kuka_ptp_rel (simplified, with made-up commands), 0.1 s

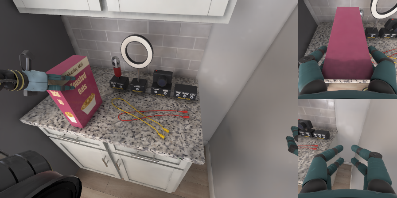R joints -11 35 22 138 -128 58 -97, 497 -282 222, 89 31 -32, 35 -93 7, 18, tips 19 -17 131, 19 17 131, -19 17 131, -19 -17 131. L joints -38 40 79 131 -107 78 -89, 352 542 259, 80 17 -58, 21 -98 0, 94, tips 19 56 131, 19 -55 131, -19 -55 131, -19 54 131. Torso joints 763. Base. Camera 126 36 554, 66 31 -68, 43 -90 0

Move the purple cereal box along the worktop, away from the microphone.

R: GRIP(18.1)
L: GRIP(82.0)
L: SET_thumb({thumb_x 0.0, thumb_y -1.6, thumb_z 0.1})
L: SET_index({index_x 0.0, index_y 1.9, index_z 0.0})
L: SET_middle({middle_x 0.0, middle_y 1.9, middle_z 0.0})
L: SET_ring({ring_x 0.0, ring_y -1.4, ring_z 0.0})
